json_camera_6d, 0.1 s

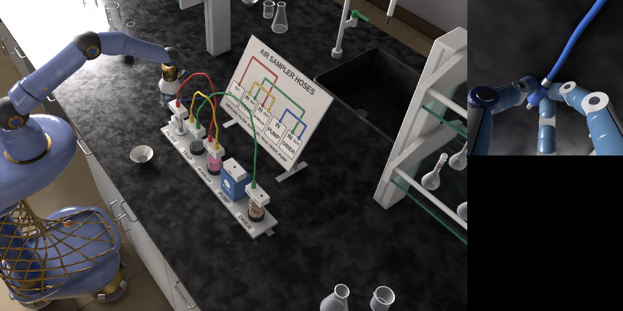R -269 -218 1931, -11 62 78, 37 75 -55, 9, tips 0 -17 148, 6 8 147, -7 8 147. Base. Camera 2152, 0 -66 -76
{"arm": {"position": [-0.269, -0.218, 1.931], "rotation": [0.922, -0.226, 0.313, 0.370, 0.750, -0.548], "gripper": 0.009, "thumb": [0.000, -0.017, 0.148], "index": [0.006, 0.008, 0.147], "middle": [-0.007, 0.008, 0.147]}, "base": [0.000, 0.000, 0.000]}

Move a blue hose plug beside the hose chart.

{"arm": {"position": [-0.270, -0.215, 1.933], "rotation": [0.922, -0.223, 0.317, 0.370, 0.750, -0.548], "gripper": 0.000, "thumb": [0.000, -0.007, 0.145], "index": [0.008, 0.001, 0.146], "middle": [-0.007, 0.001, 0.146]}, "base": [0.000, 0.000, 0.001]}
